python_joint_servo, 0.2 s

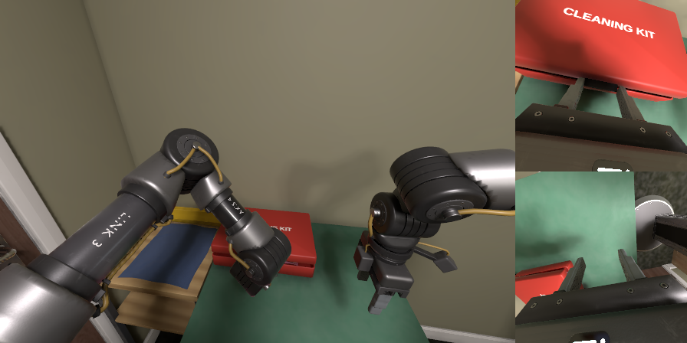R joints 119 24 -108 122 -71 20 93, 440 -158 193, 0 1 -100, -100 -7 0, 60. L joints 107 -1 -130 119 -72 -41 36, 551 102 83, 71 5 -71, 7 -100 0, 60. Torso joints 683. Base. Camera 139 19 609, 87 20 -45, 22 -98 0
right.servo_j([2.084, 0.416, -1.889, 2.126, -1.232, 0.346, 1.622])
right.gripper.move(0.060)
left.servo_j([1.868, -0.021, -2.268, 2.069, -1.249, -0.721, 0.637])
left.gripper.move(0.060)
torso.move(0.683)
base.move(0.000, 0.000, 0.000)

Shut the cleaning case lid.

right.servo_j([2.083, 0.414, -1.889, 2.122, -1.233, 0.346, 1.620])
left.servo_j([1.849, -0.020, -2.278, 2.056, -1.245, -0.735, 0.629])
left.gripper.move(0.050)
